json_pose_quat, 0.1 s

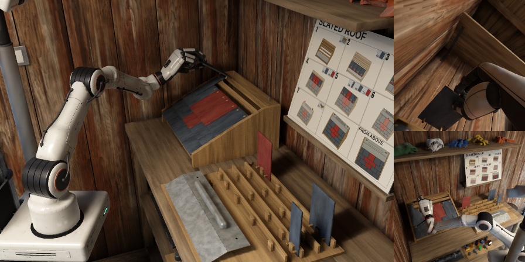R 497 773 319, 89 40 -23, 21 9 97, 1, tips 22 55 176, 34 77 177, 10 77 178, -14 60 79, -31 60 72. Base. Camera 647 -1070 928, -9 88 -46, 100 8 -4
{"arm": {"position": [0.497, 0.773, 0.319], "rotation": [0.336, 0.428, 0.656, 0.522], "gripper": 0.001, "thumb": [0.022, 0.055, 0.176], "index": [0.034, 0.077, 0.177], "middle": [0.010, 0.077, 0.178], "ring": [-0.014, 0.060, 0.079], "little": [-0.031, 0.060, 0.072]}, "base": [0.000, 0.000, 0.000]}

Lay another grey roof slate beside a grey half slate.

{"arm": {"position": [0.505, 0.777, 0.298], "rotation": [0.342, 0.424, 0.645, 0.536], "gripper": 0.000, "thumb": [0.025, 0.081, 0.166], "index": [0.031, 0.066, 0.173], "middle": [0.008, 0.066, 0.172], "ring": [-0.014, 0.060, 0.080]}}
